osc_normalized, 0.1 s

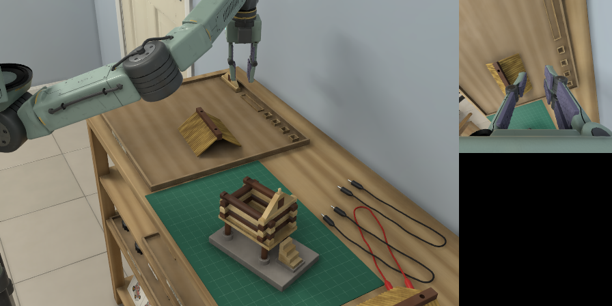R 794 -23 157, 0 0 -100, 93 -38 0, 32. Base. Camera 159 -1139 779, 39 73 -56, 88 -47 1

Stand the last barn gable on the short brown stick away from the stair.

[0.056, 0.143, -0.018, -0.001, -0.004, 0.066, 0.47, 0.000, 0.000, 0.000]
